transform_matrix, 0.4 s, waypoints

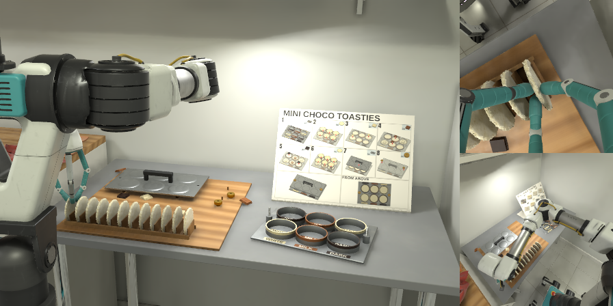R 461 82 836, 0 1 -100, 92 39 0, 7, tips 0 -10 200, 10 6 200, -8 4 200. Base. Camera -795 -474 1421, 94 9 -32, 10 -100 1
matrix: -0.392 0.920 0.002 0.461 0.920 0.392 0.007 0.082 0.005 0.005 -1.000 0.836; gripper: 0.007; thumb: 0.000 -0.010 0.200; index: 0.010 0.006 0.200; middle: -0.008 0.004 0.200
base: 0.000 0.000 0.000

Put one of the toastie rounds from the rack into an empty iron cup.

matrix: -0.392 0.920 0.002 0.461 0.920 0.392 0.006 0.082 0.005 0.005 -1.000 0.836; gripper: 0.000; thumb: 0.000 -0.003 0.198; index: 0.000 0.000 0.196; middle: 0.001 0.000 0.196
